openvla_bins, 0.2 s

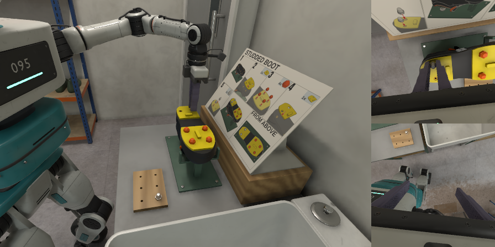R -298 -46 201, -6 84 54, -12 53 -84, 128. L 28 -66 767, -6 84 54, 22 54 -81, 17. Base. Camera 536, 6 -84 -54

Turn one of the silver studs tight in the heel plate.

128 128 128 128 128 128 255 128 128 128 123 181 162 64 128 128 128
